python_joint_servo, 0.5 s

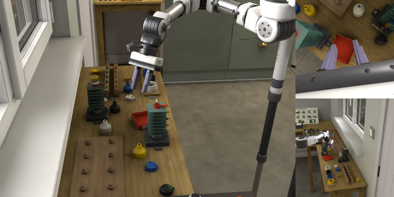R joints 62 96 -93 119 -89 59 8, 729 55 144, 28 33 -90, 76 -65 -1, 36. Torso joints 658. Base. Camera 795 1219 737, -7 -87 -48, -100 8 0
arm.servo_j([1.079, 1.681, -1.617, 2.069, -1.547, 1.032, 0.134])
arm.gripper.move(0.036)
torso.move(0.658)
base.move(0.000, 0.000, 0.000)

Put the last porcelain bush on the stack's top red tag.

arm.servo_j([1.070, 1.536, -1.652, 1.691, -1.391, 1.094, -0.525])
arm.gripper.move(0.042)
